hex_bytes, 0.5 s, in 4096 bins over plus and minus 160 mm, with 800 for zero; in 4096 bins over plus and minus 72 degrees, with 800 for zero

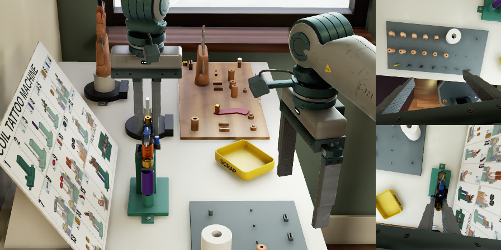R -70 623 1056, 0 100 0, -100 0 -2, 17. L 188 590 803, 0 100 0, -26 0 97, 128. Base. Camera 767, 1 50 86, 100 -1 0

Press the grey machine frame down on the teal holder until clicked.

7FF80378E800800800FFB804800803800800800000800800800
